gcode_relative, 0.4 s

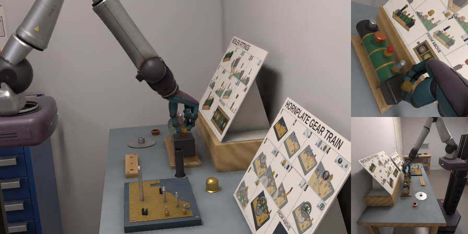R 537 98 124, 0 1 -100, 82 58 0, 19, tips 15 28 125, 24 63 126, 6 62 126, -10 40 61, -21 39 55. Base. Camera 416 -1392 584, 6 96 -27, 99 -8 -6

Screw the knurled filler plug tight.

G91 G1 X-0.7 Y0.1 Z-1.1 A-0.3 B0.1 C-26.1 S4.1
M100 (thumb) -0.3 1.7 -0.7
M100 (index) -0.3 -1.2 -0.8
M100 (ring) 0.1 0.3 -2.8
M100 (little) -0.8 1.1 -2.5
